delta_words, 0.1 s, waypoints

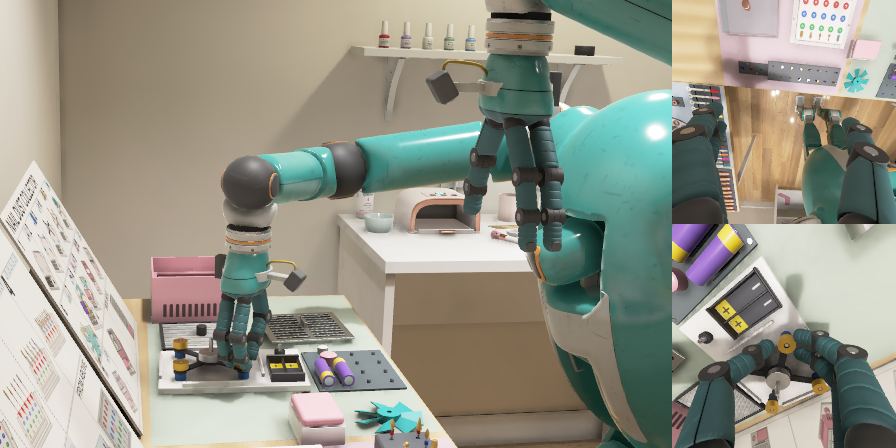R -104 436 1186, -1 100 2, -37 1 -93, 21, tips 0 -20 145, 12 18 146, -12 19 146. L 161 163 834, 0 100 0, -25 0 97, 126, tips 0 75 145, 12 -74 147, -12 -74 147. Base. Camera 481, 1 21 98, 100 -4 0

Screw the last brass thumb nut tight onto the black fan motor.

R left 3 up 1 ccw 51 tipright 1 open 1t500500500i500498500m500499500 L up 1 tipaway 0 B500500500
